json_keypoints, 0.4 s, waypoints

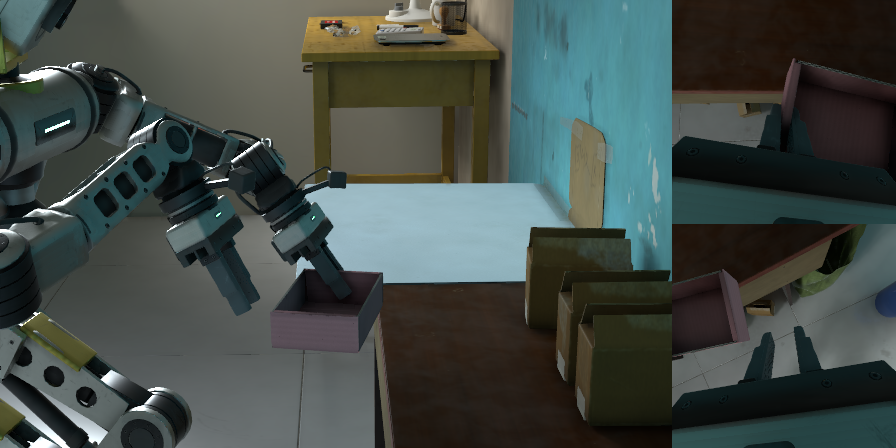R 429 -164 168, 47 0 -88, 0 -100 0, 26. L 494 87 101, 58 1 -82, 1 -100 0, 9. Base. Camera 838 -1393 631, -22 94 -28, 97 23 -1
{"right": {"points": [372.2, -164.0, 273.4, 428.7, -140.8, 167.6, 428.9, -186.8, 167.6]}, "left": {"points": [424.8, 85.3, 199.3, 494.3, 72.2, 101.3, 493.9, 101.2, 101.4]}, "base": [0.0, 0.0, 0.000]}

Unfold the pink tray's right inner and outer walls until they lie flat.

{"right": {"points": [372.2, -163.8, 273.4, 428.7, -140.7, 167.6, 428.9, -186.7, 167.6]}, "left": {"points": [408.9, 87.8, 199.0, 478.7, 75.2, 101.3, 478.4, 102.2, 101.4]}}
